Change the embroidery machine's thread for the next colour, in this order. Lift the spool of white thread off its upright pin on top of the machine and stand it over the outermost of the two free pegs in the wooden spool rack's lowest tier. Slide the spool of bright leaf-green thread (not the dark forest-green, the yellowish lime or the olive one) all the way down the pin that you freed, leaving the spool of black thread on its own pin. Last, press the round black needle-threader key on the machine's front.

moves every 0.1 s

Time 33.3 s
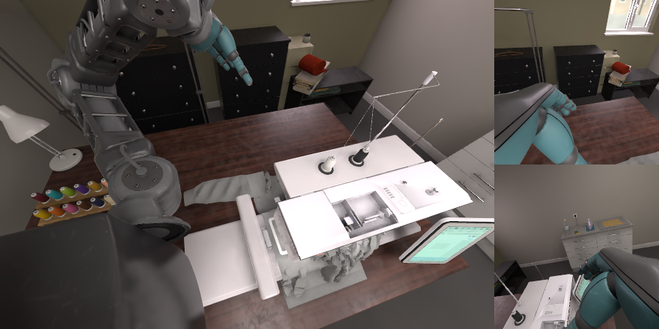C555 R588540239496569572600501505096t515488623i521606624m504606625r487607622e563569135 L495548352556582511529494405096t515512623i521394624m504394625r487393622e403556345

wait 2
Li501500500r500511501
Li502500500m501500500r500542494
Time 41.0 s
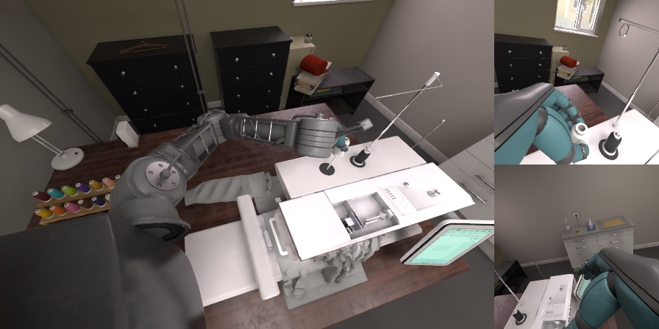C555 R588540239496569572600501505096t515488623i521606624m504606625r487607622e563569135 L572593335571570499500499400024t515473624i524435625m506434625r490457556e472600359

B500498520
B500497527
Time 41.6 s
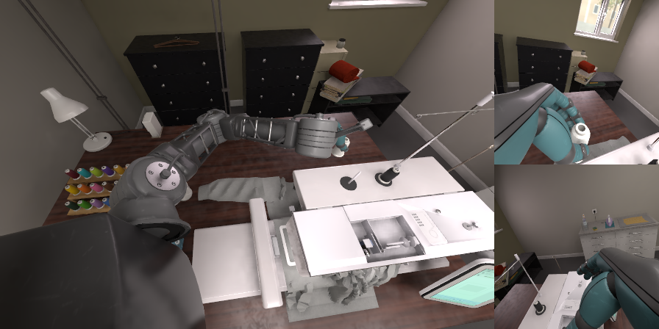C555 R588540239496569572600501505096t515488623i521606624m504606625r487607622e563569135 L572593335571570499500499400024t515473624i524435625m506434625r490457556e472600359

B499493556
B499492561
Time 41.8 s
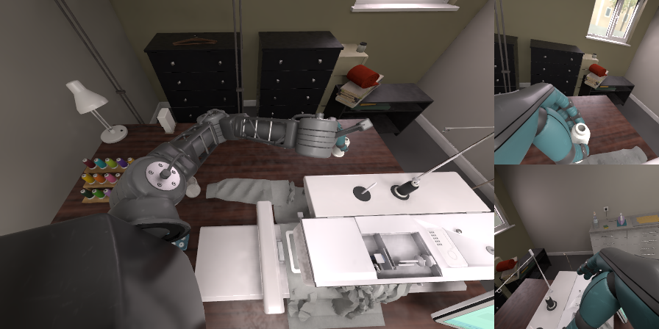C555 R588540239496569572600501505096t515488623i521606624m504606625r487607622e561569133 L572593335571570499499499400024t515473624i524435625m506434625r490457556e475600359

B498492566
B497491570
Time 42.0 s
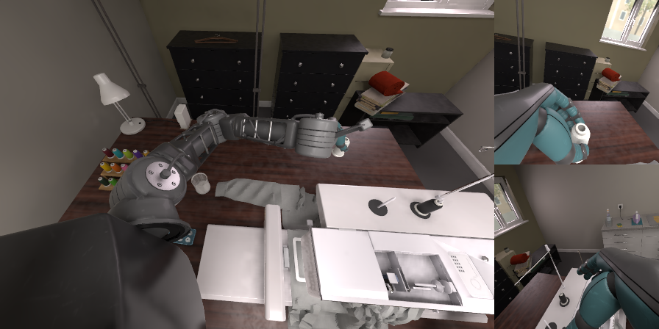C555 R588540239496569572600501505096t515488623i521606624m504606625r487607622e563569135 L572593335571570499499499400024t515473624i524435625m506434625r490457556e471600359

B497490573
B496490576
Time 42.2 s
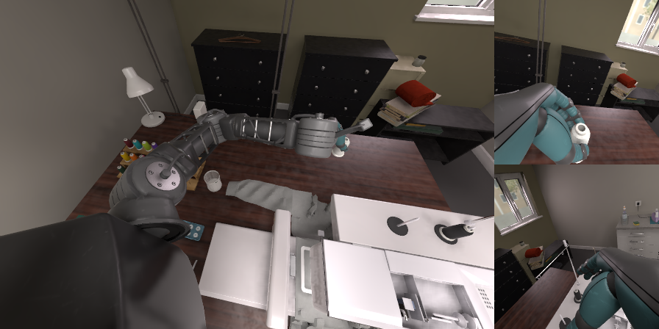C555 R588540239496569572600501505096t515488623i521606624m504606625r487607622e560569133 L572593335571570499499499400024t515473624i524435625m506434625r490457556e476600359

B495490579
B495490581
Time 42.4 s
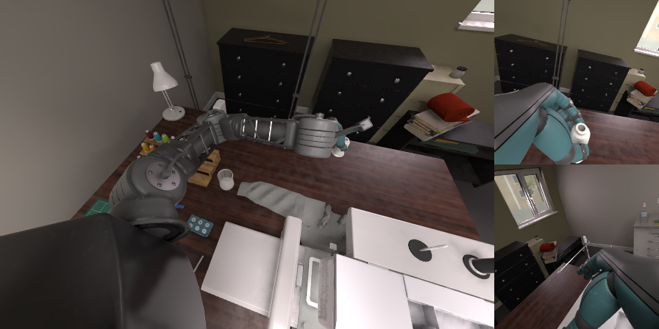C555 R588540239496569572600501505096t515488623i521606624m504606625r487607622e560569133 L572593335571570499499499400024t515473624i524435625m506434625r490457556e476600359

B494490583
B492490584
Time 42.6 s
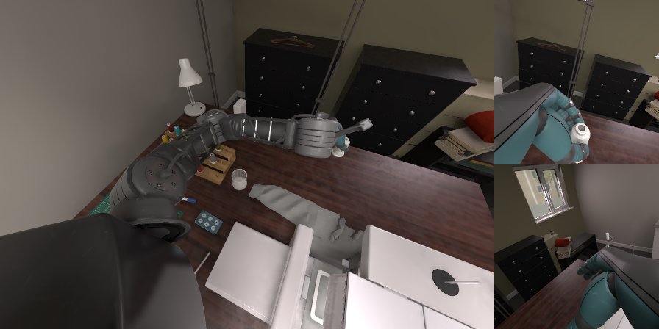C555 R588540239496569572600501505096t515488623i521606624m504606625r487607622e560569133 L572593335571570499499499400024t515473624i524435625m506434625r490457556e476600359

B492490584
B492491584
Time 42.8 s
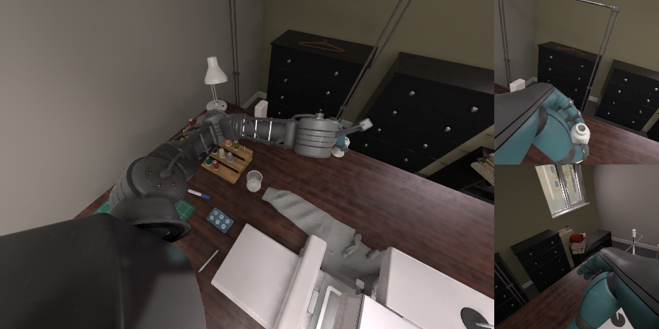C555 R588540239496569572600501505096t515488623i521606624m504606625r487607622e561569133 L572593335571570499499499400024t515473624i524435625m506434625r490457556e476600359

B491492583
B491492581
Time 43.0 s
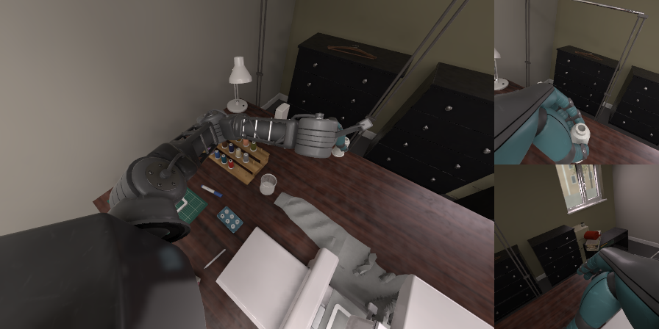C555 R588540239496569572600501505096t515488623i521606624m504606625r487607622e561569133 L572593335571570499499499400024t515473624i524435625m506434625r490457556e476600359

B491493580
B490495578
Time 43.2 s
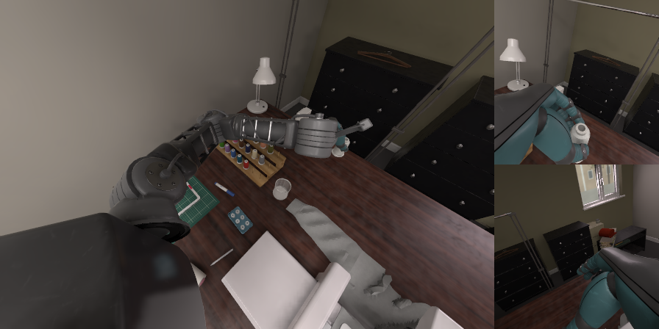C556 R588540239496569572600501505096t515488623i521606624m504606625r487607622e561569133 L572593335571570499499499400024t515473624i524435625m506434625r490457556e476600359

B491495574
B491495571
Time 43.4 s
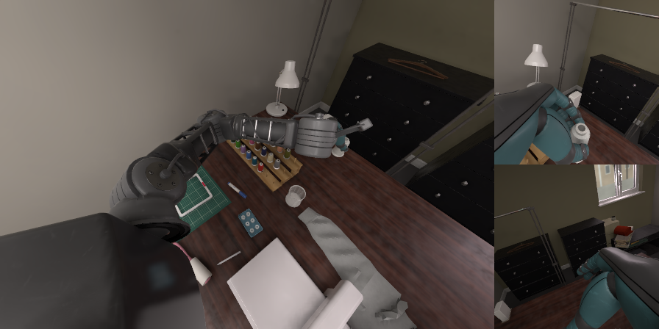C555 R588540239496569572600501505096t515488623i521606624m504606625r487607622e561569133 L572593335571570499499499400024t515473624i524435625m506434625r490457556e476600358

B492497567
B493498563
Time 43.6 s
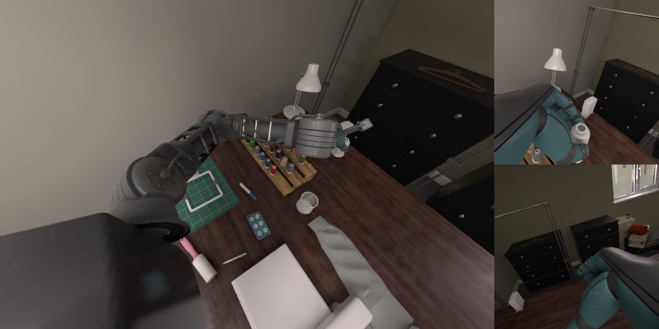C555 R588540239496569572600501505096t515488623i521606624m504606625r487607622e561569133 L572593335571570499499499400024t515473624i524435625m506434625r490457556e475600358

B493498558
B493498553
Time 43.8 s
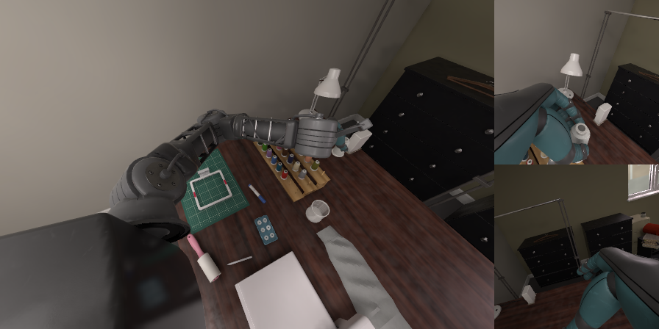C555 R588540239496569572600501505096t515488623i521606624m504606625r487607622e562569133 L572593335571570499499499400024t515473624i524435625m506434625r490457556e475600358

B494499547
B496500541
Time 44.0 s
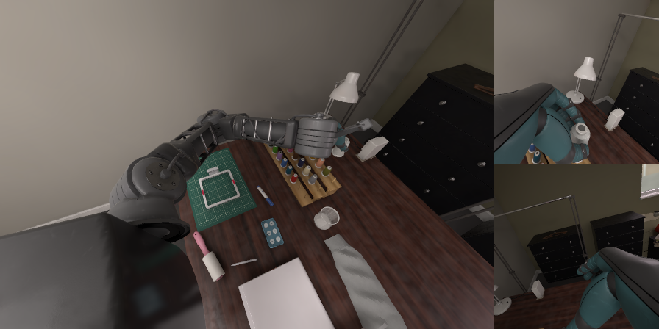C555 R588540239496569572600501505096t515488623i521606624m504606625r487607622e562569134 L572593335571570499499499400024t515473624i524435625m506434625r490457556e474600358

B497500535
B497499529
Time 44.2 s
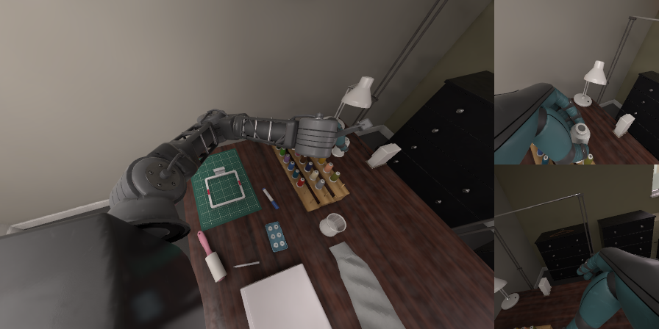C555 R588540239496569572600501505096t515488623i521606624m504606625r487607622e562569134 L572593335571570499499499400024t515473624i524435625m506434625r490457556e473600358

B497499523
B498500516
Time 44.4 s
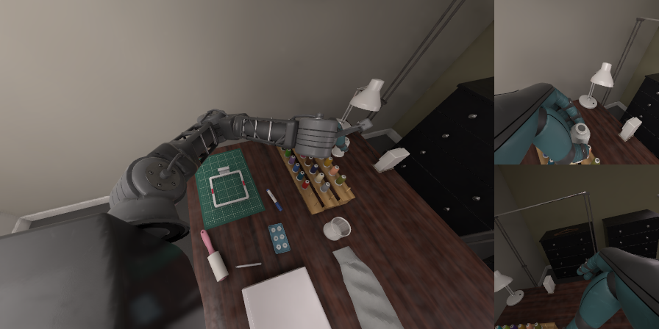C556 R588540239496569572600501505096t515488623i521606624m504606625r487607622e563569135 L572594335571570499499499400024t515473624i524435625m506434625r490457556e473600359

B499501509
hold
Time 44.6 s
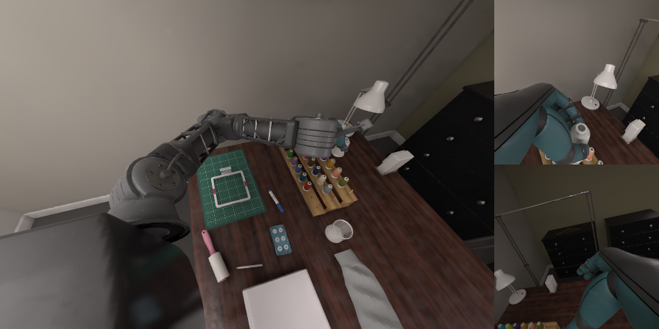C555 R588540239496569572600501505096t515488623i521606624m504606625r487607622e563569135 L572593335571570499500499400024t515473624i524435625m506434625r490457556e472600359

hold
hold
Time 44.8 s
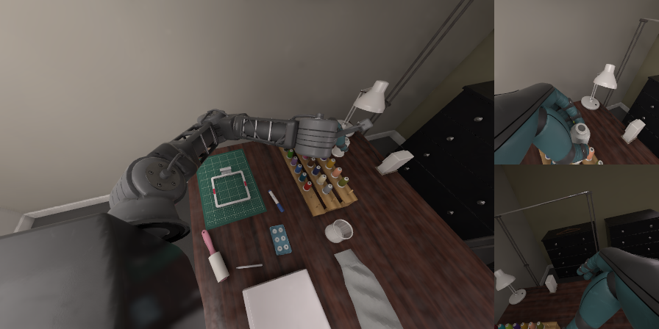C556 R588540239496569572600501505096t515488623i521606624m504606625r487607622e563569135 L572593335571570499500499400024t515473624i524435625m506434625r490457556e472600359

hold
hold
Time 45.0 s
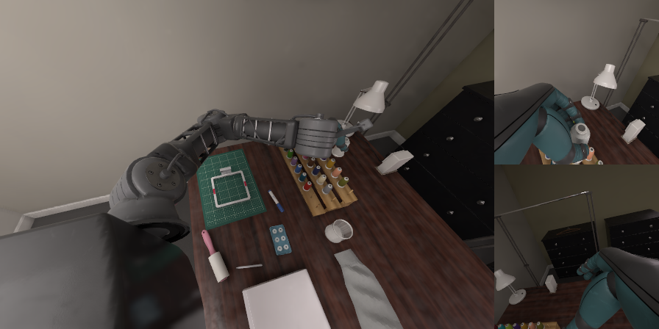C555 R588540239496569572600501505096t515488623i521606624m504606625r487607622e563569135 L572593335571570499500499400024t515473624i524435625m506434625r490457556e472600359

L502514499
L503529498
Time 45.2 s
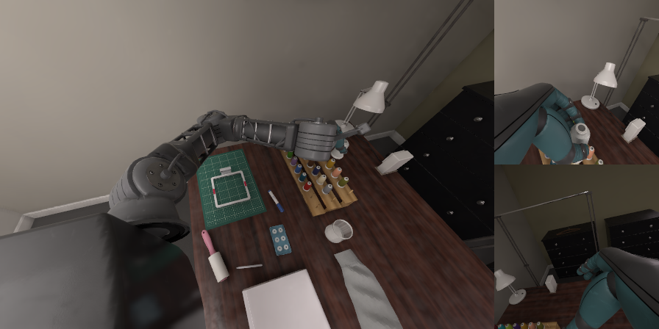C555 R588540239496569572600500505096t515488623i521606624m504606625r487607622e563569135 L572596335571570499500499400024t515473624i524435625m506434625r490457556e471601358

L504540497500499500500
L505546497
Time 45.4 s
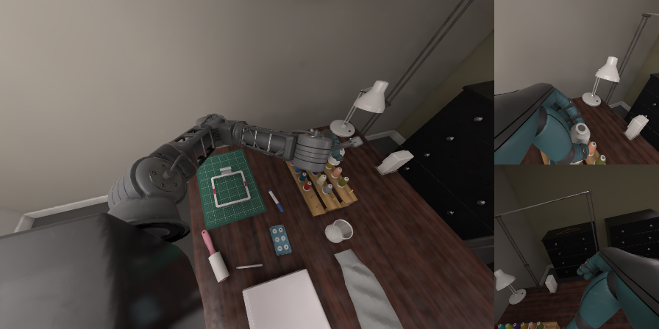C555 R588540239496569572600501505096t515488623i521606624m504606625r487607622e563569135 L573607334571570500500500400024t515473624i524435625m506434625r490457556e469604358

L506550497500499500500e493513495
L506551497500499500500e494513495
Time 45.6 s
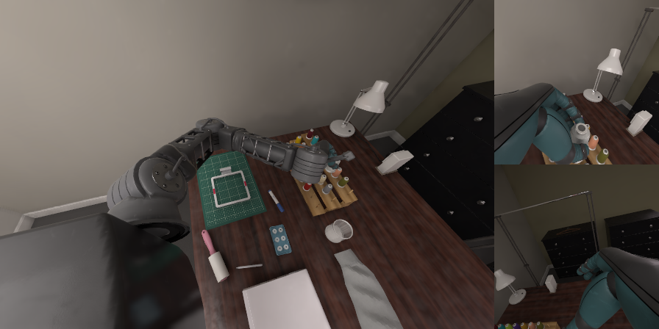C555 R588540239496569572600501505096t515488623i521606624m504606625r487607622e563569135 L575618334571570501501500400024t515473624i524435625m506434625r490457556e468607357

L506551497500499500500e496515493
L506551496500499500500e497517491
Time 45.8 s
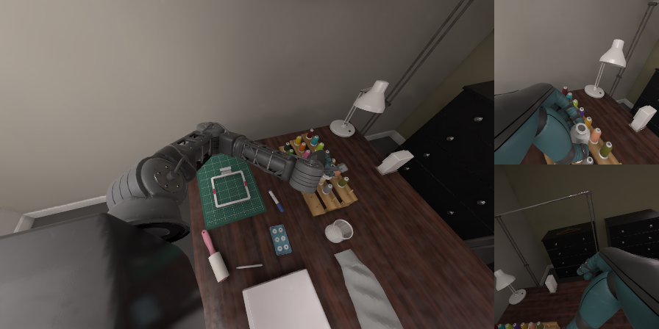C555 R588540239496569572600501505096t515488623i521606624m504606625r487607622e563569135 L576629333571570501502500400024t515473624i524435625m506434625r490457556e467610355

L506551496500499500500e499517490
L506551497500499500500e500518489
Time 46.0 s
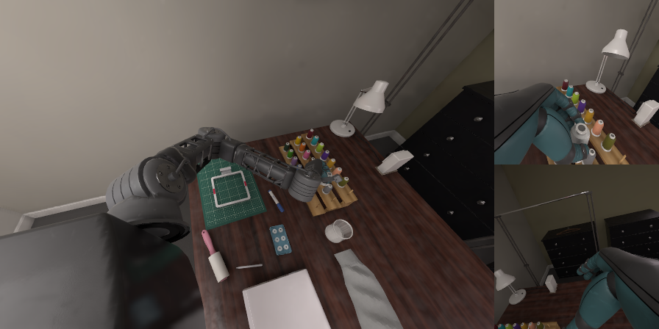C555 R588540239496569572600501505096t515488623i521606624m504606625r487607622e563569135 L577638333571570502502500400024t515473624i524435625m506434625r490457556e466614353

L505551497500499500500e501518488
L505550497500499500500e502517487
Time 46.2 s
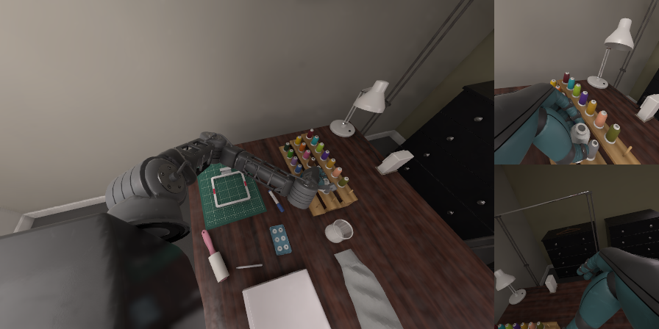C555 R588540239496569572600501505096t515488623i521606624m504606625r487607622e563569135 L579652332571571502503500400024t515473624i524435625m506434625r490457556e466618350

L505546497500499500500e503516487
L504542497500499500500e503515487
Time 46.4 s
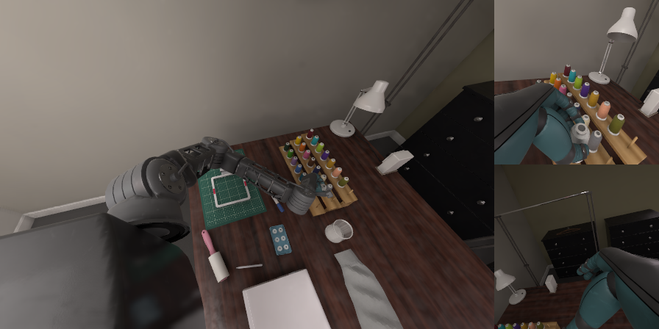C555 R588540239496569572600501505096t515488623i521606624m504606625r487607622e563569135 L580662331571571503504500400024t515473624i524435625m506434625r490457556e467621347

L504534498e503512489
L503525498e503509492
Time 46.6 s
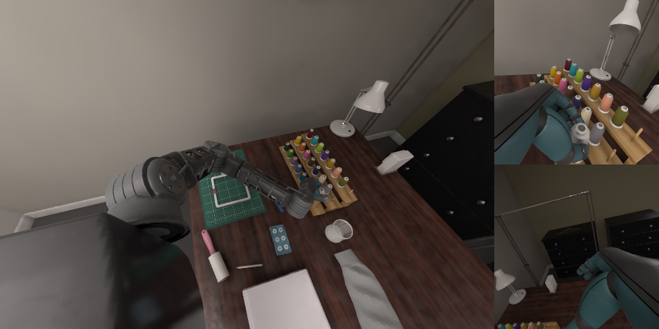C555 R588540239496569572600501505096t515488623i521606624m504606625r487607622e563569135 L581669331571570503504500400024t515473624i524435625m506434625r490457556e468624345

L501514499e502504496
hold
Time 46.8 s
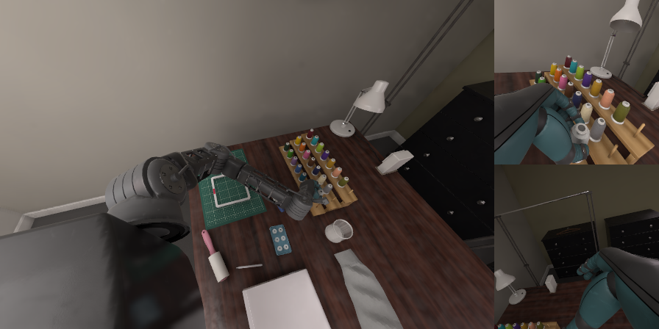C555 R588540239496569572600501505096t515488623i521606624m504606625r487607622e563569135 L581671331571570503504500400024t515473624i524435625m506434625r490457556e468625344

hold
hold
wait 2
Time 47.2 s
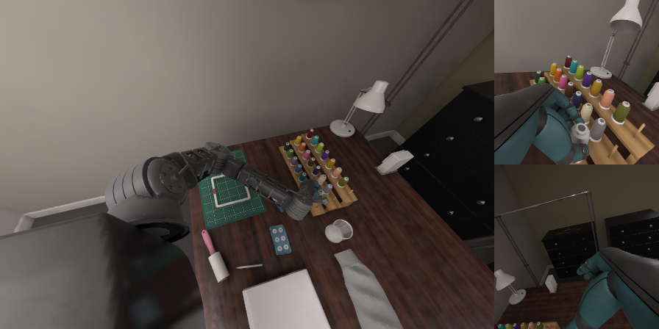C555 R588540239496569572600501505096t515488623i521606624m504606625r487607622e563569135 L581671331571570503504500400024t515473624i524435625m506434625r490457556e468625344

L508507498500499502500
L515514495500499503500
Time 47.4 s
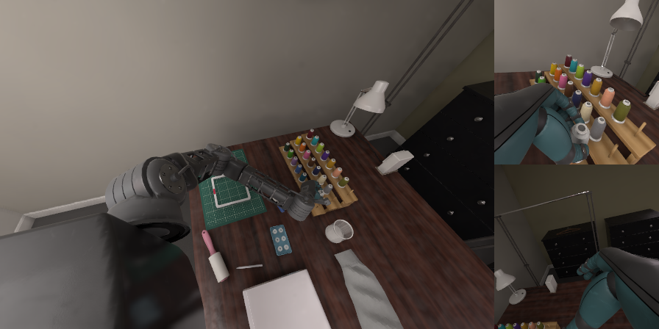C555 R588540239496569572600501505096t515488623i521606624m504606625r487607622e563569135 L583673330569572504505500400024t515473624i524435625m506434625r490457556e469626343

L518517492500500504500
L516517494501501504500
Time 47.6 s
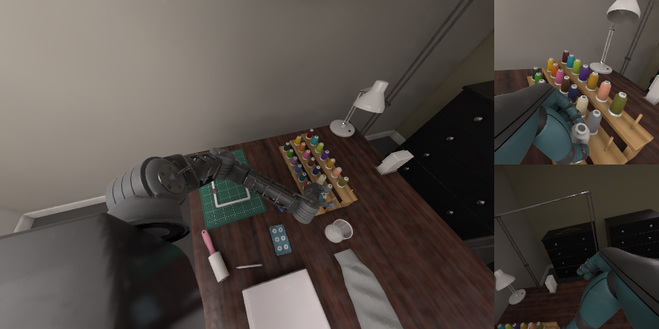C555 R588540239496569572600501505096t515488623i521606624m504606625r487607622e563569135 L587677329567574504505500400024t515473624i524435625m506434625r490457556e473628340

L511517497t502484496i498508498m500509497
L506515498
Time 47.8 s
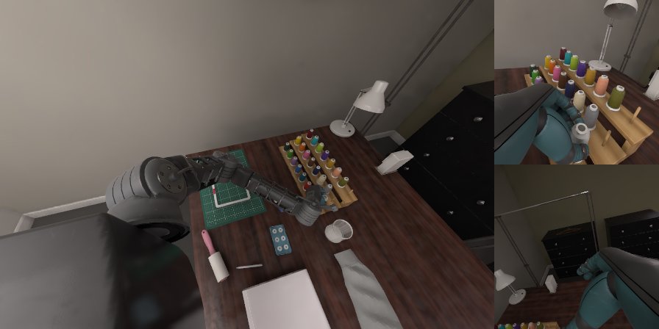C555 R588540239496569572600500505096t515488623i521606624m504606625r487607622e563569135 L589681328567575504505501400024t515474624i524435625m507434625r490457556e476630337

L502513499
L500511499
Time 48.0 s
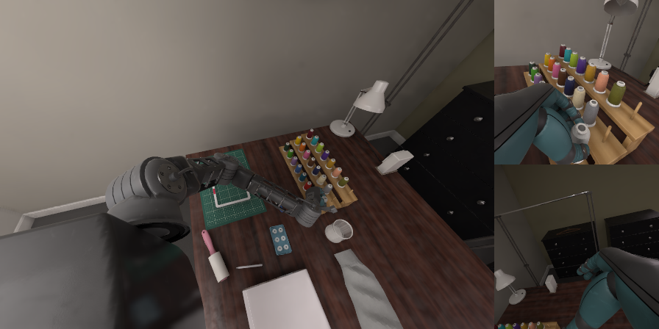C555 R588540239496569572600501505096t515488623i521606624m504606625r487607622e563569135 L589683328567575504504501400024t516474624i523435625m507434625r490457556e477631336

L500510500
L500512500
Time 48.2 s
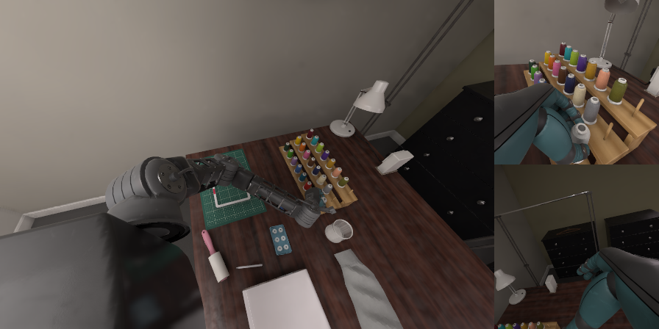C555 R588540239496569572600501505096t515488623i521606624m504606625r487607622e563569135 L589686328567574504504501400024t516474624i523435625m507434625r490457556e477631335

L500516500e502502496
L499520500e503503495
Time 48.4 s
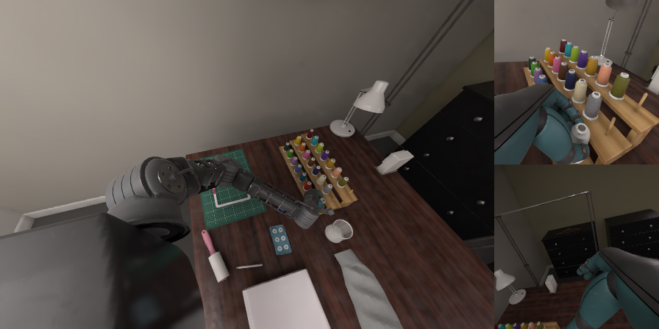C555 R588540239496569572600501505096t515488623i521606624m504606625r487607622e563569135 L589689328567574504504501400024t516474624i523435625m507434625r490457556e477632334

L500521500e503504494
L499520500
